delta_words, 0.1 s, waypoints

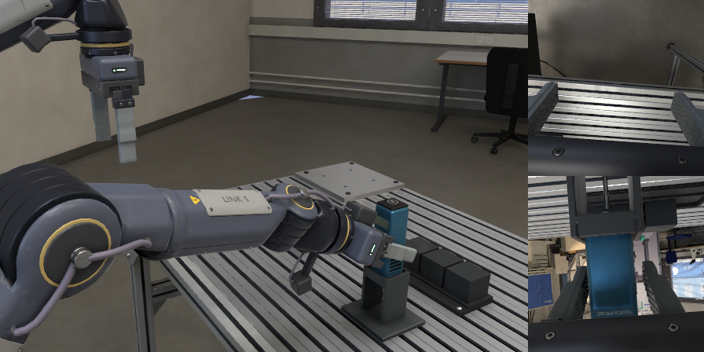R 199 373 722, 78 42 46, -51 0 86, 50. L -207 204 704, 0 100 0, -51 0 86, 110. Camera 494, 0 34 94, 100 0 0

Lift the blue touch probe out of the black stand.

R up 1 near 1 tipaway 0 close 33 L right 0
